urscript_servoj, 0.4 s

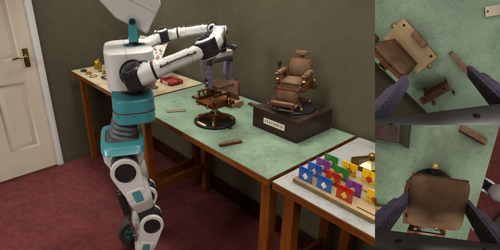R joints 109 7 -95 75 -71 93 -48, 474 12 225, -1 -1 -100, -90 -44 1, 111. L joints 100 51 -92 71 94 -98 -77, 541 387 185, 0 0 -100, -99 12 0, 122. Torso joints 392. Base. Camera -2 -1633 753, 17 90 -40, 98 -20 -4
servoj([1.8998, 0.1136, -1.6567, 1.3038, -1.2403, 1.6191, -0.8415]) # right
rq_move(34) # right
servoj([1.7475, 0.8974, -1.6035, 1.2427, 1.6457, -1.7066, -1.3455]) # left
rq_move(12) # left
set_torso([0.392])
set_base([0.000, 0.000, 0.0000])

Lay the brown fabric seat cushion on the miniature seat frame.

servoj([1.8727, -0.0296, -1.6604, 1.2407, -1.2498, 1.5727, -0.7453]) # right
rq_move(54) # right
servoj([1.6766, 0.8441, -1.6836, 0.9107, 1.6510, -1.5841, -1.3450]) # left
set_torso([0.389])
set_base([0.000, 0.000, 0.0003])
